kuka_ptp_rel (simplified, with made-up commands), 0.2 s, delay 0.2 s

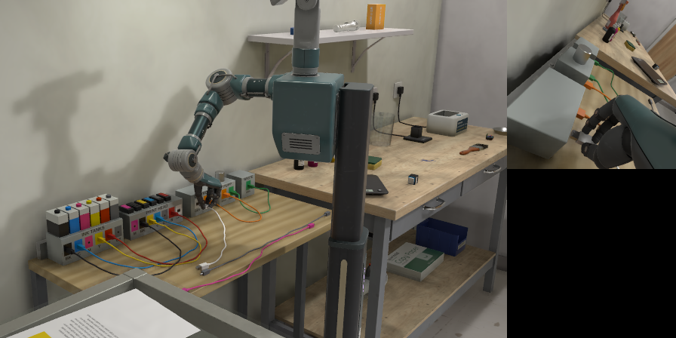R joints 88 20 -127 101 -89 95 22, 401 -139 53, 5 -13 -99, -48 -87 9, 7, tips 13 34 124, 23 57 126, 1 54 125, -10 43 56, -22 42 51. Torso joints 801. Base. Camera -288 1610 746, 28 -92 -29, -96 -29 2

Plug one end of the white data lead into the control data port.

PTP_REL {A1 0.08, A2 0.05, A3 0.03, A4 -0.86, A5 -0.04, A6 0.06, A7 -0.95}
GRIP(0.0)
